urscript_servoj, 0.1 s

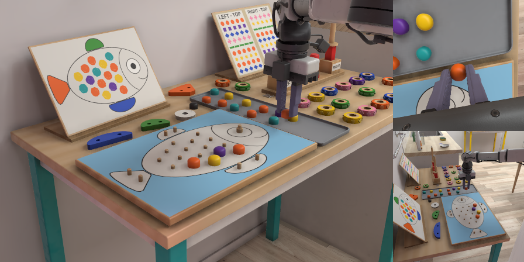R joints -39 96 104 70 80 79 49, 870 54 833, 1 1 -100, -98 -21 -1, 23. Torso joints 605. Base. Camera 142 730 1200, 79 -48 -40, -52 -85 -1
servoj([-0.6730, 1.6767, 1.8067, 1.2177, 1.3979, 1.3837, 0.8470])
rq_move(202)
set_torso([0.605])
set_base([0.000, 0.000, 0.0000])

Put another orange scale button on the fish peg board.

servoj([-0.7427, 1.6919, 1.7961, 1.2083, 1.3844, 1.4025, 0.9264])
rq_move(255)
